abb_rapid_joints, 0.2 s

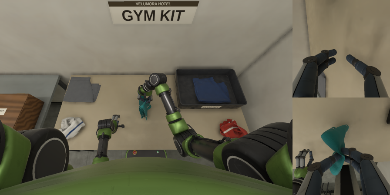R joints -22 7 98 39 -92 120, 451 7 247, -10 0 -99, 0 -100 0, 0, tips 0 -8 143, 12 7 145, -12 9 146. L joints 6 -25 96 3 -70 -10, 367 227 72, 67 -7 -74, -74 1 -67, 24, tips 0 21 145, 12 -20 146, -12 -20 146. Torso joints 844. Base. Head 0 64. Camera 94 1 1028, 44 0 -90, 0 -100 0
T_ROB_R: MoveAbsJ [-21.8,6.8,98.1,38.6,-92.0,120.0], vmax, fine, tool0;
T_ROB_R: g_MoveTo 0.0;
T_ROB_R: Set_thumb [0.0,-7.8,143.4];
T_ROB_R: Set_index [11.5,7.1,144.7];
T_ROB_R: Set_middle [-11.5,9.4,146.0];
T_ROB_L: MoveAbsJ [6.5,-24.6,96.2,3.4,-69.9,-10.5], vmax, fine, tool0;
T_ROB_L: g_MoveTo 24.2;
T_ROB_L: Set_thumb [0.0,21.2,145.3];
T_ROB_L: Set_index [11.5,-19.7,146.5];
T_ROB_L: Set_middle [-11.5,-20.4,146.2];
Set_torso [843.7];
Set_base [0.0,0.0,0.0];
Set_head [-0.1,64.0];

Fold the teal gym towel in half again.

T_ROB_R: MoveAbsJ [-21.7,6.8,98.1,38.6,-92.0,120.1], vmax, fine, tool0;
T_ROB_R: Set_thumb [0.0,20.1,125.7];
T_ROB_R: Set_index [11.5,-13.1,133.9];
T_ROB_R: Set_middle [-11.5,-13.7,133.8];
T_ROB_L: g_MoveTo 23.9;
T_ROB_L: Set_thumb [0.0,21.5,145.4];
T_ROB_L: Set_index [11.5,-19.6,146.5];
T_ROB_L: Set_middle [-11.5,-20.8,146.2];
